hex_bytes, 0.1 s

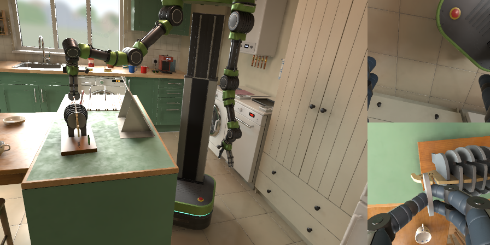R -570 335 1248, 6 99 -13, 44 -15 -89, 0, tips 0 -8 145, 12 9 146, -12 9 146. L 374 798 1473, 4 100 -9, -39 10 91, 126, tips 0 75 145, 12 -74 147, -12 -74 147. Base. Camera 1427, 3 34 94, 100 -9 0

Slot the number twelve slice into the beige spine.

800800800800800800FFF800800800800800800800800800800800800800800800000800800800800800800800800800800800800
